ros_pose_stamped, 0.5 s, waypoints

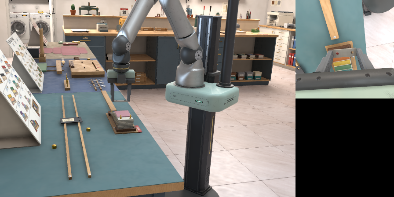R 504 -65 69, -2 -1 -100, -71 71 0, 56. Camera 1545 837 471, -78 -57 -28, -60 80 4
pose: {position: {x: 0.5041, y: -0.0651, z: 0.0691}, orientation: {x: 0.382, y: -0.924, z: 0.002, w: 0.009}}
gripper: {position: 0.0555}

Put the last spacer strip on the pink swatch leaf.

pose: {position: {x: 0.6010, y: 0.0355, z: 0.0799}, orientation: {x: 0.422, y: -0.906, z: 0.003, w: 0.009}}
gripper: {position: 0.0504}
